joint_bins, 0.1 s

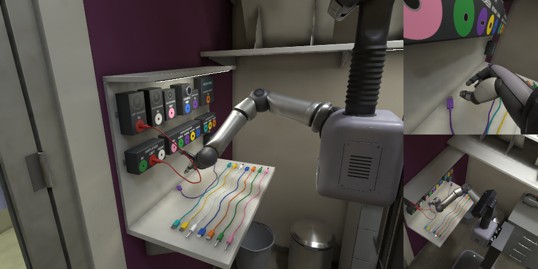R joints 106 19 46 93 52 82 -1, 611 -128 96, 66 0 -76, 14 -98 12, 7, tips 13 25 105, 13 54 105, 5 37 63, -8 34 55. Torso joints 802. Base. Camera 143 675 534, 42 -86 -30, -90 -43 -4

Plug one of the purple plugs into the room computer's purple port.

131 122 120 128 122 117 102 22 128 128 128 128 128 128 128 128 128 128 128 128 128 128 128 128
